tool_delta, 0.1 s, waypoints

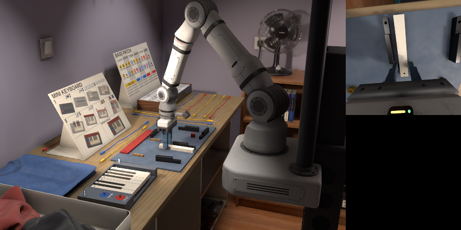R -22 690 1672, 0 100 0, -35 0 -94, 31. Base. Camera 718, 0 32 95, 100 0 0

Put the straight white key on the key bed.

R501500500500500498469 B500500500
